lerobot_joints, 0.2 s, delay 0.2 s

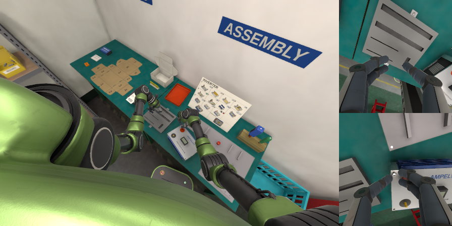R joints -31 20 58 23 -50 142, 512 77 86, -11 -7 -99, -50 -86 11, 12, tips 0 -15 145, 12 14 147, -12 13 146. L joints 20 12 78 39 -101 77, 517 307 149, 0 -1 -100, 5 -100 1, 30, tips 0 24 146, 12 -23 146, -12 -23 146. Torso joints 810. Base. Camera 96 25 1015, 45 17 -87, 36 -93 0
{"right_j1.pos": -31.1, "right_j2.pos": 19.7, "right_j3.pos": 57.6, "right_j4.pos": 23.1, "right_j5.pos": -50.5, "right_j6.pos": 142.0, "right_grip.pos": 9, "right_thumb_x.pos": 0.0, "right_thumb_y.pos": -14.9, "right_thumb_z.pos": 145.2, "right_index_x.pos": 11.5, "right_index_y.pos": 14.2, "right_index_z.pos": 146.9, "right_middle_x.pos": -11.5, "right_middle_y.pos": 13.4, "right_middle_z.pos": 146.1, "left_j1.pos": 20.1, "left_j2.pos": 12.3, "left_j3.pos": 77.7, "left_j4.pos": 39.1, "left_j5.pos": -100.9, "left_j6.pos": 76.9, "left_grip.pos": 24, "left_thumb_x.pos": 0.0, "left_thumb_y.pos": 24.5, "left_thumb_z.pos": 145.9, "left_index_x.pos": 11.5, "left_index_y.pos": -22.8, "left_index_z.pos": 146.5, "left_middle_x.pos": -11.5, "left_middle_y.pos": -22.7, "left_middle_z.pos": 146.4, "t1.pos": 810.4, "forward.pos": 0.0, "left.pos": 0.0, "turn_left.pos": 0.0}

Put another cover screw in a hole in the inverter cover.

{"right_j1.pos": -29.8, "right_j2.pos": 15.0, "right_j3.pos": 67.5, "right_j4.pos": 22.2, "right_j5.pos": -56.2, "right_j6.pos": 143.4, "right_grip.pos": 9, "right_thumb_x.pos": 0.0, "right_thumb_y.pos": -14.4, "right_thumb_z.pos": 145.2, "right_index_x.pos": 11.5, "right_index_y.pos": 14.3, "right_index_z.pos": 146.9, "right_middle_x.pos": -11.5, "right_middle_y.pos": 13.1, "right_middle_z.pos": 146.1, "left_j1.pos": 20.1, "left_j2.pos": 12.2, "left_j3.pos": 77.8, "left_j4.pos": 39.1, "left_j5.pos": -100.9, "left_j6.pos": 76.9, "left_grip.pos": 24, "left_thumb_x.pos": 0.0, "left_thumb_y.pos": 24.8, "left_thumb_z.pos": 145.4, "left_index_x.pos": 11.5, "left_index_y.pos": -23.2, "left_index_z.pos": 146.6, "left_middle_x.pos": -11.5, "left_middle_y.pos": -23.1, "left_middle_z.pos": 146.5, "t1.pos": 810.3, "forward.pos": 0.0, "left.pos": 0.0, "turn_left.pos": 0.0}
